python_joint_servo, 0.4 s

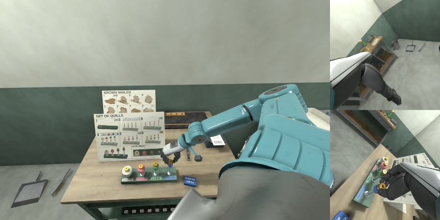R joints 0 87 -41 123 53 -21 10, 306 -328 975, 0 -1 -100, 78 63 -1, 13, tips 14 32 124, 24 60 125, 6 60 125. L joints 38 120 -38 135 71 -56 71, 330 461 1231, 1 0 -100, -87 -50 -1, 96, tips 15 12 123, 21 -106 124, 4 -106 125. Torso joints 469. Base. Head -46 36. Camera 87 -62 1541, 56 -58 -59, -72 -70 0
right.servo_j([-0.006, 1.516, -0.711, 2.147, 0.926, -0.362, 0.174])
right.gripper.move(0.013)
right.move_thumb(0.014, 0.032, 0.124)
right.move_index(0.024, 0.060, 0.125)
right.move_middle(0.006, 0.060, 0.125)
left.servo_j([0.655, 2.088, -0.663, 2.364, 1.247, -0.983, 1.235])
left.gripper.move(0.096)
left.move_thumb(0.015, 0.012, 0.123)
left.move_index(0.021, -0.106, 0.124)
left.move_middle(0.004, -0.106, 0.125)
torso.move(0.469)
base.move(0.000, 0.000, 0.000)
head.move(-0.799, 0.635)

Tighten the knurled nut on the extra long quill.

right.servo_j([-0.353, 1.439, -0.391, 2.279, 0.303, -0.639, 1.015])
right.gripper.move(0.000)
right.move_thumb(0.017, 0.040, 0.122)
right.move_index(0.023, 0.055, 0.124)
right.move_middle(0.006, 0.058, 0.124)
left.servo_j([0.655, 2.090, -0.660, 2.364, 1.251, -0.982, 1.233])
torso.move(0.468)
head.move(-0.796, 0.635)
